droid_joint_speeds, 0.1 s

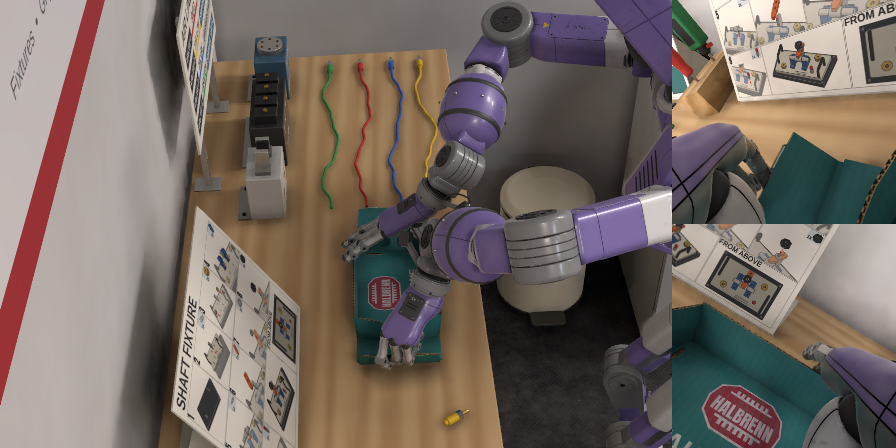R joints 112 16 -109 97 46 -58 90, 531 73 43, 0 12 -99, 98 20 2, 96, tips 15 -37 105, 27 143 97, 4 145 110, -17 145 97. L joints -45 138 39 109 62 -73 134, 502 290 40, 0 -1 -100, -51 -86 1, 17, tips 17 -27 105, 17 -73 108, 6 -44 68, -10 -41 61. Torso joints 456. Base. Camera 334 1499 1498, 15 -71 -68, -99 -16 -6

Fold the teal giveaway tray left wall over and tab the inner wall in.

[-0.07, -0.04, -0.03, -0.06, -0.13, -0.01, 0.09, 0.00, 0.000, 0.000, 0.000, 0.000, 0.000, 0.000, 0.000, 0.000, 0.000, 0.000, 0.000, 0.000, -0.01, 0.01, 0.01, -0.05, 0.02, 0.02, -0.03, 1.00, 0.003, -0.021, -0.005, 0.006, 0.029, -0.020, 0.000, 0.000, -0.009, 0.000, -0.004, -0.010, -0.002, 0.000, 0.000, 0.00]
